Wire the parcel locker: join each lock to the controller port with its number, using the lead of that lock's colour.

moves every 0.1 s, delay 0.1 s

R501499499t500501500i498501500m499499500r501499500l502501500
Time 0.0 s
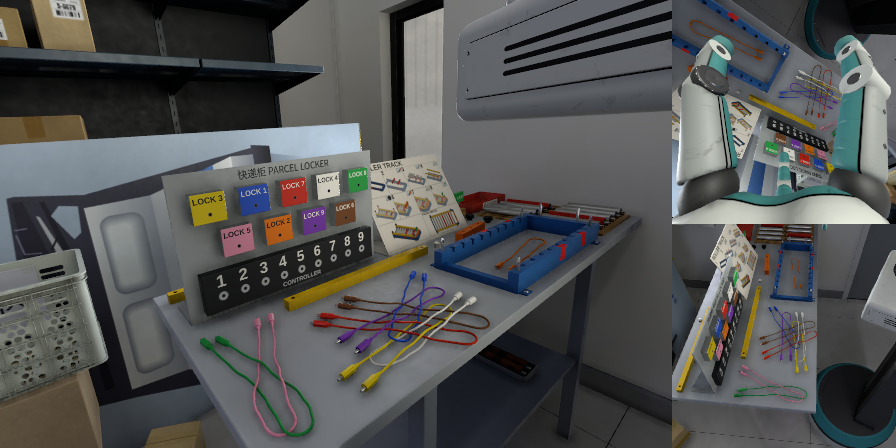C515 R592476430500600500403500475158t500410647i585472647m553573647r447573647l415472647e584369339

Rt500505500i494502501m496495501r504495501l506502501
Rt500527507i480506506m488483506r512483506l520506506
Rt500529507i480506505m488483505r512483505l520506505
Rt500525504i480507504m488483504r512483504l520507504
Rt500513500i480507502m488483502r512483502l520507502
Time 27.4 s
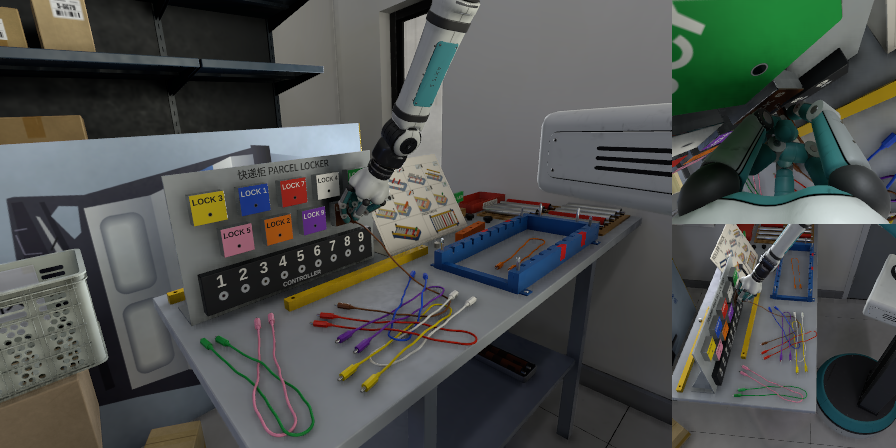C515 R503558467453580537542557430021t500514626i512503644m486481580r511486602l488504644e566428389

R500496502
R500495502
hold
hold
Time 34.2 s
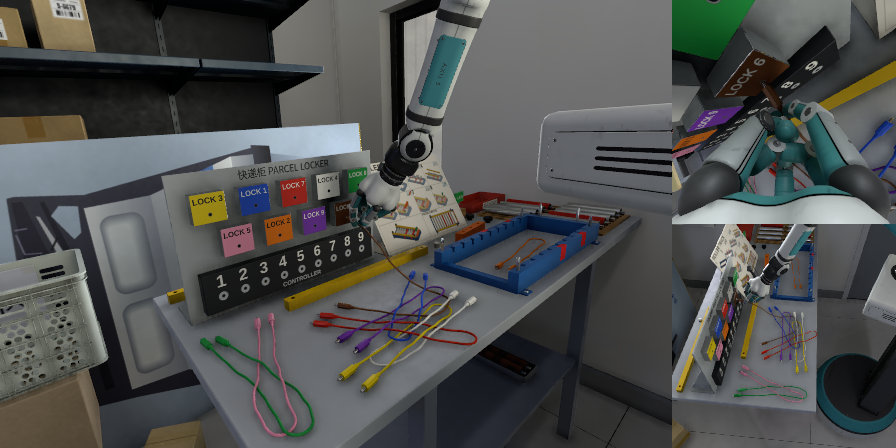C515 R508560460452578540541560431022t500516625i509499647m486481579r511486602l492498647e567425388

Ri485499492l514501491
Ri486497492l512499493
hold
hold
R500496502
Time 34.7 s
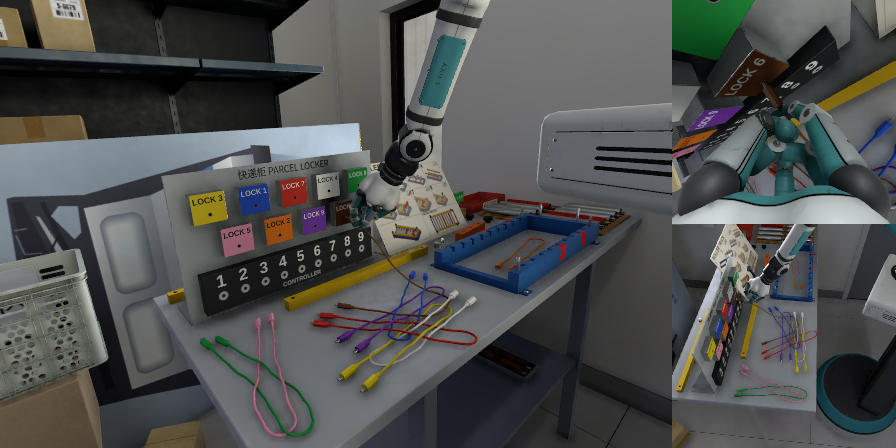C515 R508560460452578540541560431022t500516625i508499647m486481579r511486602l493498647e567425388

R498494504
R497493505501500501500
R496493507
R495494508
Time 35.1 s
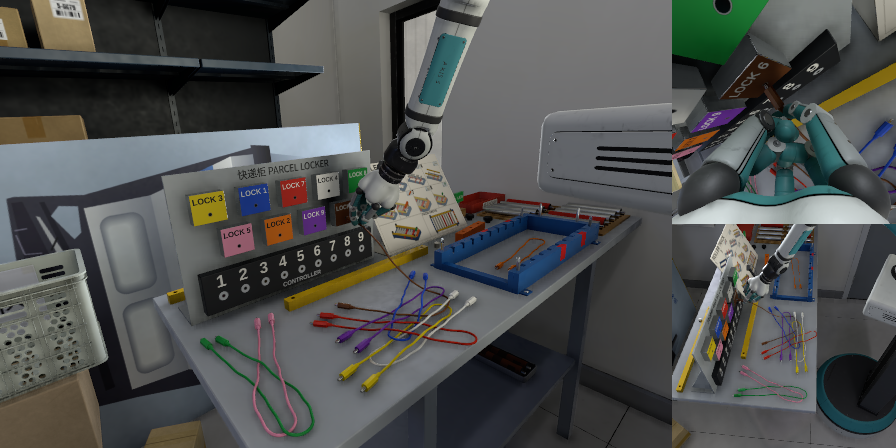C515 R507559461451578540541560431022t500515626i508501647m486481579r511486602l493501646e567425388

R495496507i501497501l499497500
R495495508
R494495509
R495495508i501486503l500487502
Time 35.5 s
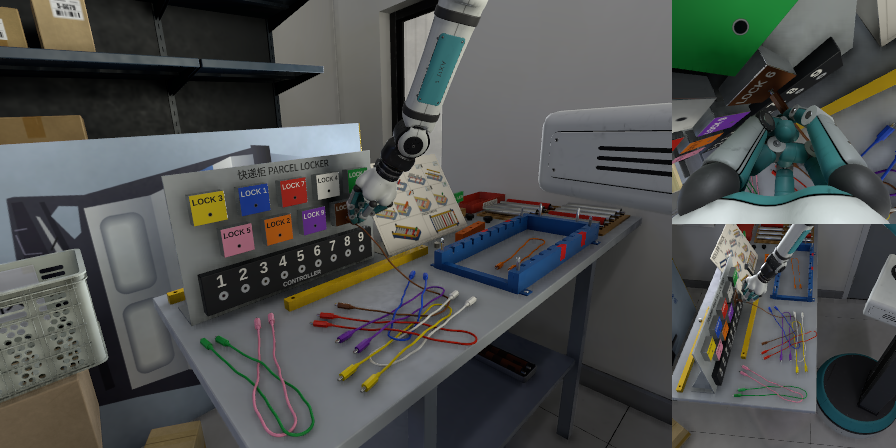C515 R506557463452578539541560431022t500516625i506506644m486481579r511486602l494506644e567426388

Ri504485505l499485504
Ri507484506l497485505
R501499500500500500500i509483507l495484506
Ri511482507l493483506
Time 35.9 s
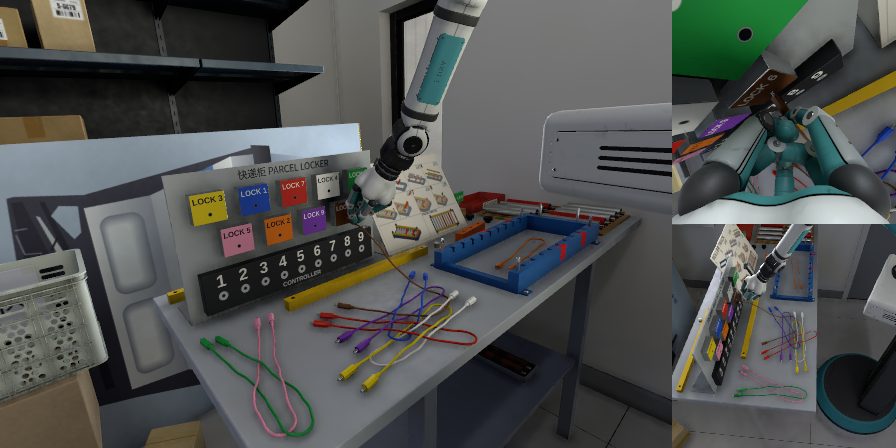C515 R506557463452578539541560431022t500516625i506506644m486481579r511486602l494507644e567426388

Ri510482507l501497500
Ri507483505l504504497
Ri502485504l505506497
R498497503i495487500l503505497
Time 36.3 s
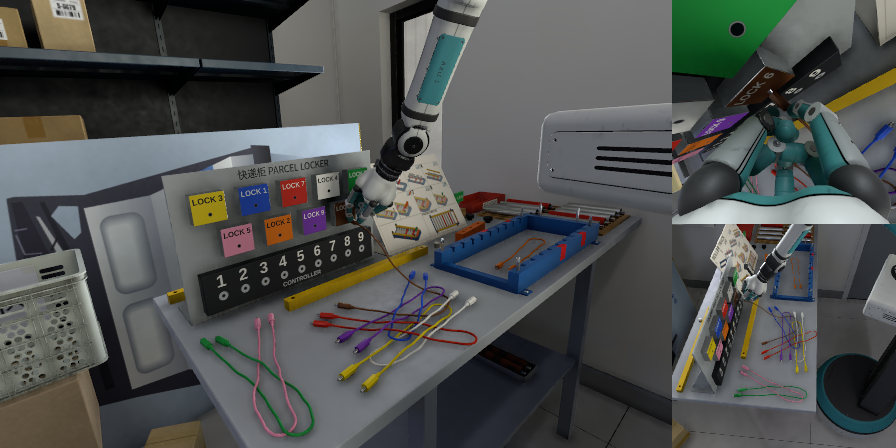C515 R506558463452579539541559430022t500516626i514501648m486481579r511486602l491493648e567425388

R496497505501500501500i491502496l502503498
R493493510502500502500i492508496l503504498
R493493510i496509496l503503498
R496496507i498506498l501501500
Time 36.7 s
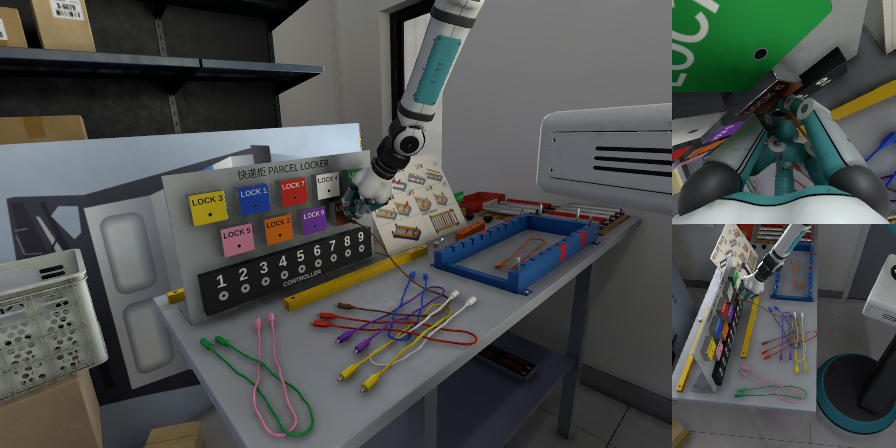C515 R503556466451577540540561432023t500516625i508492648m486481579r511486601l494498645e567426388

R499498503l500498501
Ri497503498
Ri496502498
Ri496501498
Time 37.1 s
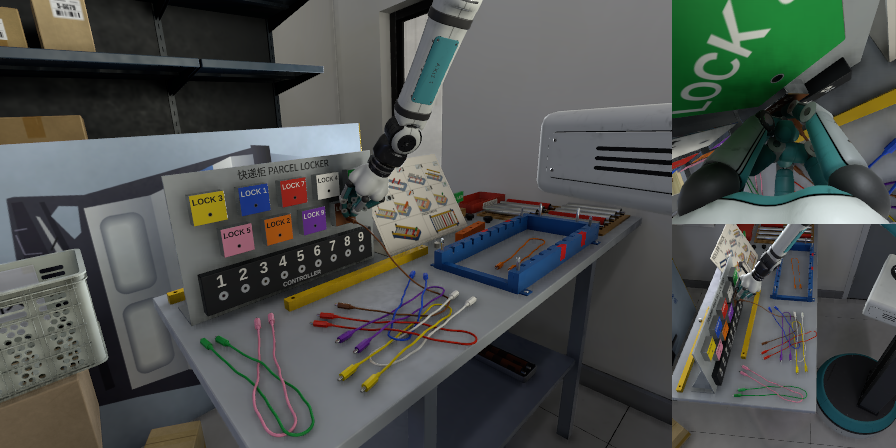C515 R502555468451577540540561432023t500516625i507498646m486481579r511486601l493499646e566427389

R501499499i498500499l501499499
hold
R500499500i499499500
R499498501501500501500
hold
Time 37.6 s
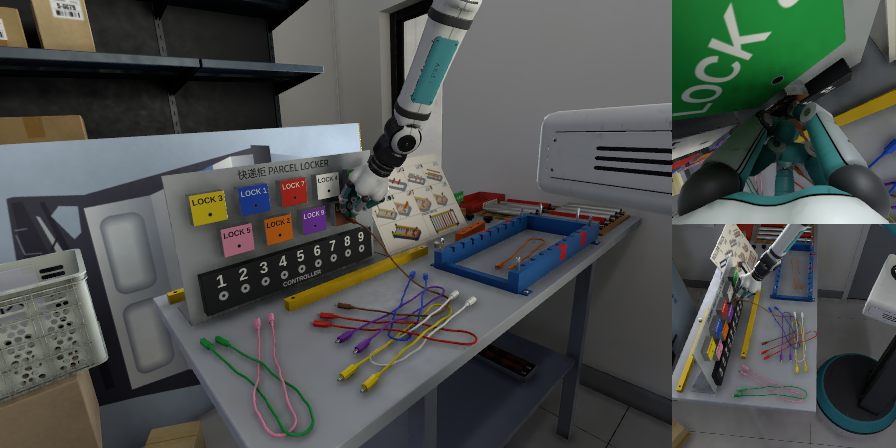C515 R502555468451577540540561432023t500516625i507499646m486481579r511486601l493499646e566427389

R499499502501500501500i498497500l502497500
R499499502502500501500i497495499l503496500
R499499502i496492499l504494500
Ri495490499l505491500
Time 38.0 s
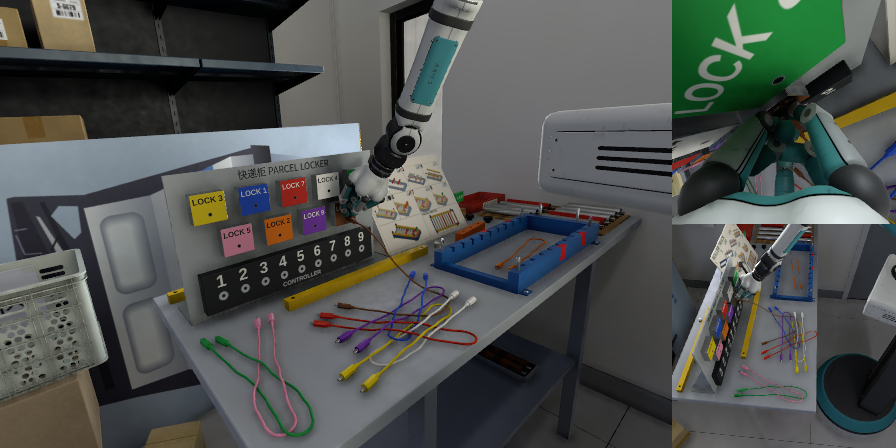C515 R502555468450576542539563433023t500516625i507500645m486481579r511486601l493500645e566427389

Ri495489498l505489499
Ri494488498l505488498
Rt500510486i507498501l492498501
Rt500511483i509499501l491499501
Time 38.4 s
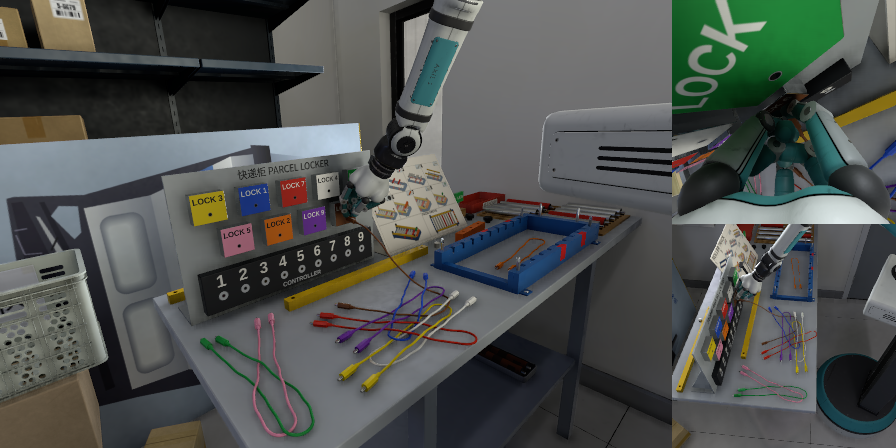C515 R502556468450576542540563433023t500516625i507497645m486481579r511486601l494498645e566427389

Ri509500501l491500501
Rt500512480i508497500l492498500
Rt500513479i508494501l491494502
Ri509490503l489490504
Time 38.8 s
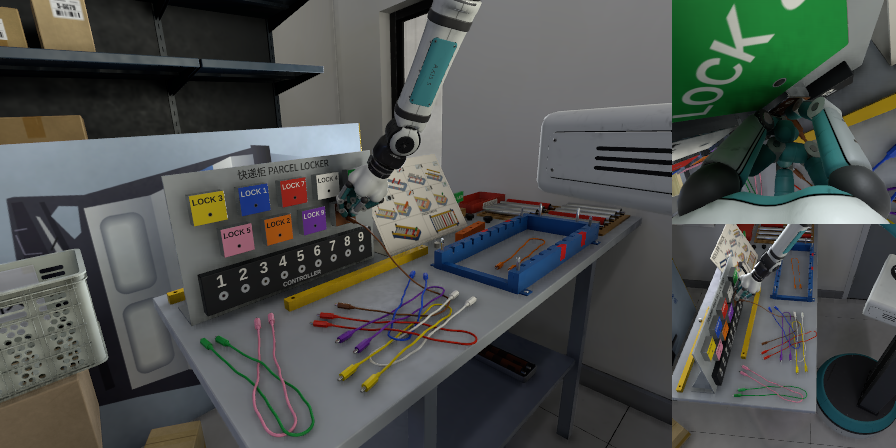C515 R501555469450576542539563433022t500515625i512500643m486481579r511486601l488501643e566427389

Rt500512482i511486506l489487507
hold
hold
Rt500512481i495501501l506500501
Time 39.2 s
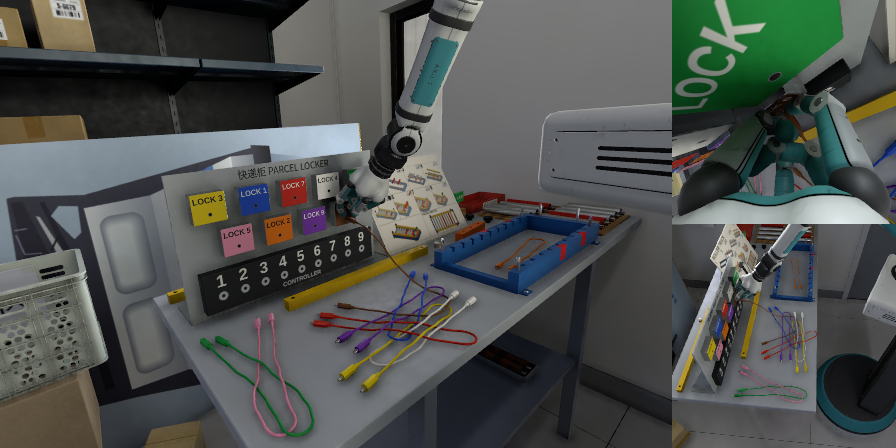C515 R502556468450576542539563433022t500515625i516496644m486481579r511486601l485497645e566427389

Rt500513480i492502500l509500500
Rt500513478l509499499
Rt500513479i493498500l507495500
R500498501t500512482i499494503l500490502
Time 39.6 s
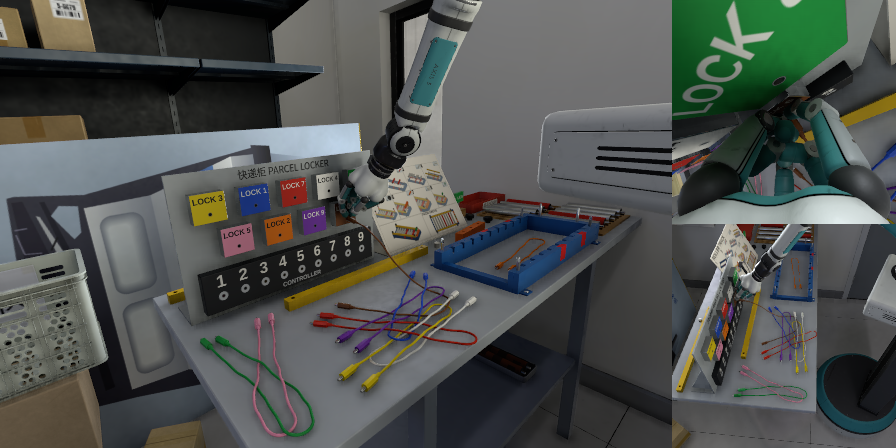C515 R501555469450576542539563433023t500515624i509500643m486481578r511486601l492501644e566427389

R502499498i505490504l495486503
R504501494500500500500
R506501492499500500500
R507501491t500513480i510503500l491505501
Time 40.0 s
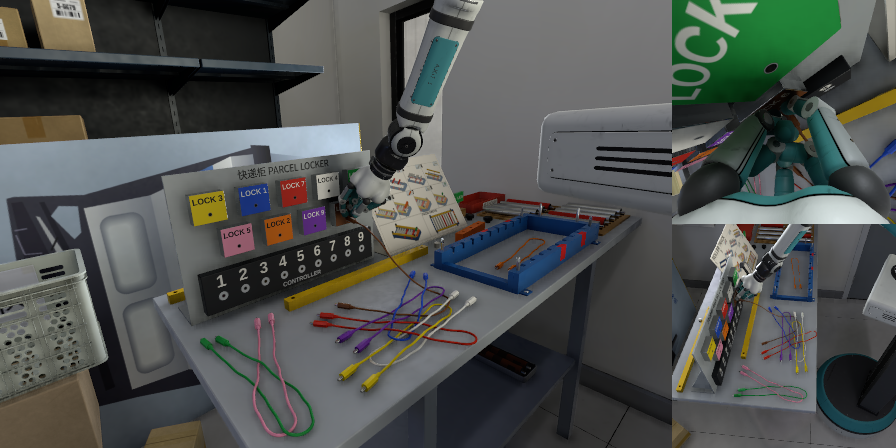C515 R503556467450576541540563433022t500515625i511492647m486481579r511486601l490492646e566427389

R508502489t500513478i505505498l491511499
R508502489499500499500t500513479i502504499l496507499
Rt500512482i499500500l501499500
R502499498500500500500
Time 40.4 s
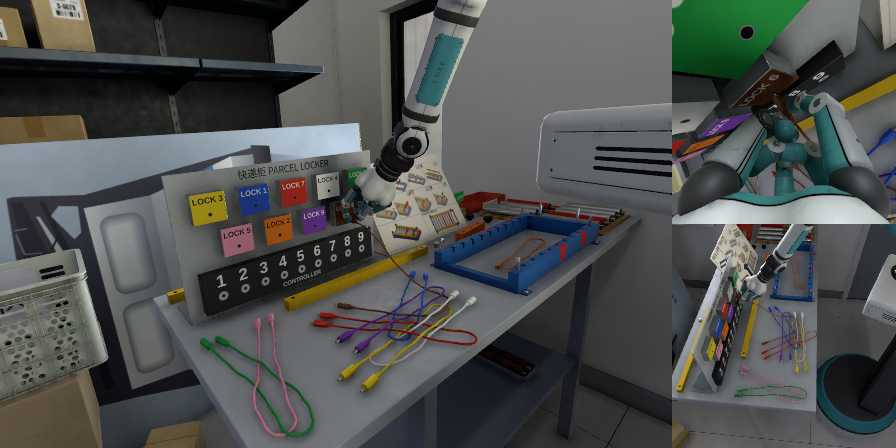C515 R505557463451577540540561432023t500515624i516496646m486481578r511486601l483498646e567425388

Ri499499501
Rt500512481l501499500
Rt500512480
R503500497t500513479
R504501496499500499500t500513479
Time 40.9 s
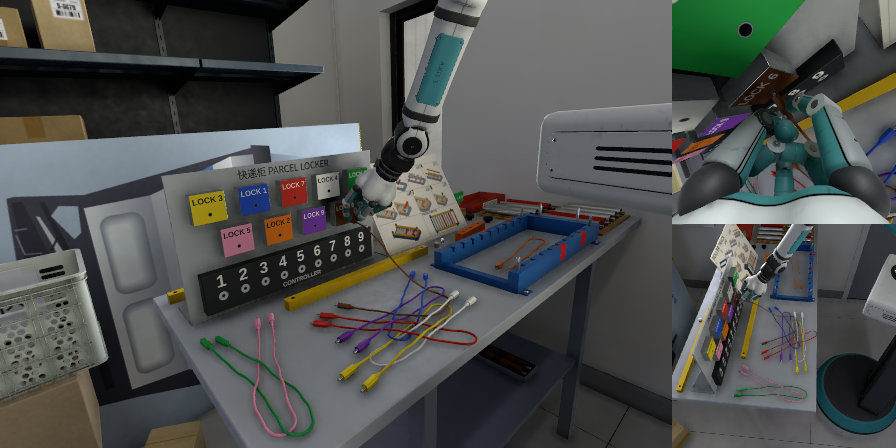C515 R505557463451577540540561432023t500515624i516495647m486480578r511485601l485495647e567425388

R503500497t500512482
hold
hold
R505503497t500512481
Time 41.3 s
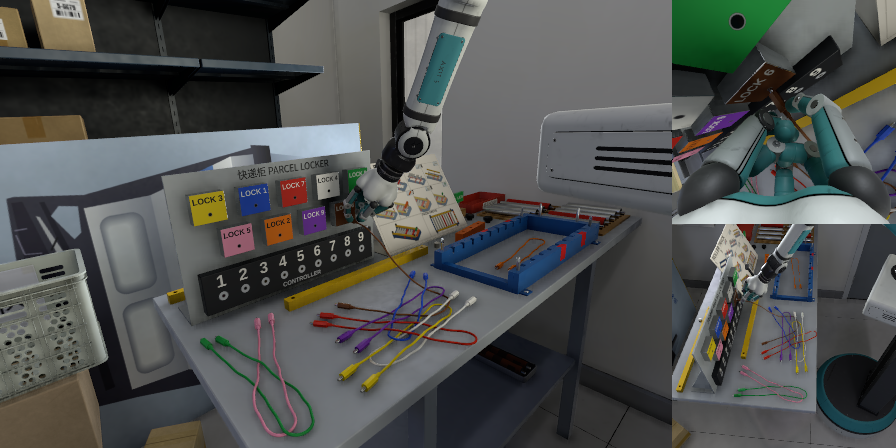C515 R506558462451578540541560431023t500515625i516495647m486480578r511486601l485495647e567425388

R507507495t500513480
R506505496t500513479
hold
Rt500512482
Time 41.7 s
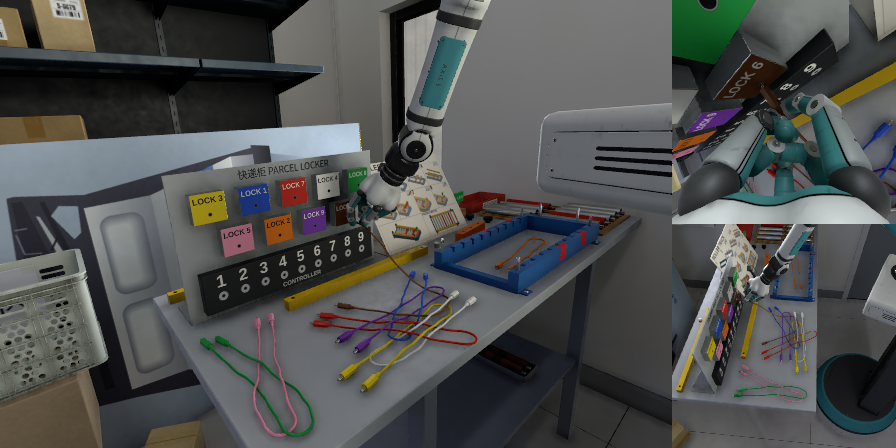C515 R508560461451578540541560431023t500515624i516495647m486480578r511486601l485495647e568426388

hold
Ri492503499l508502499
Rt500512481
Rt500512480i491503498l508503499
Rt500513479l506502499
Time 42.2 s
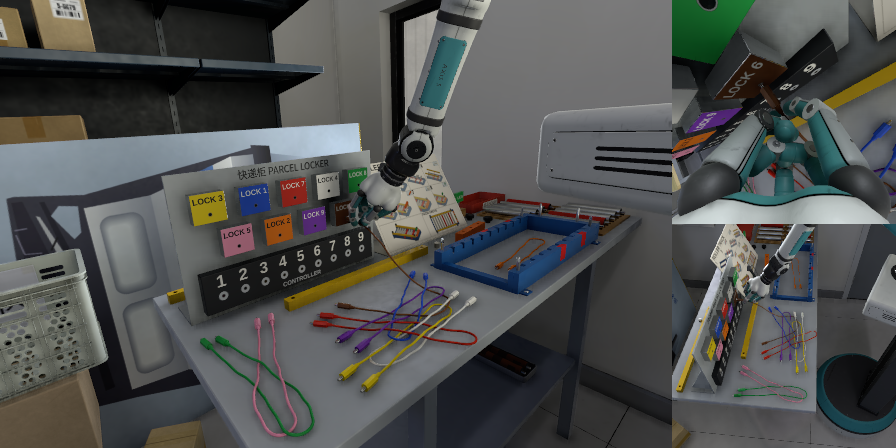C515 R508560461451578540541560431022t500515625i510497647m486480578r511486601l490497647e568426388

Rt500513479i494501498l509503497
Rt500512482i491501497l512503495
Ri488501494l514504492
Ri485501492l515504490
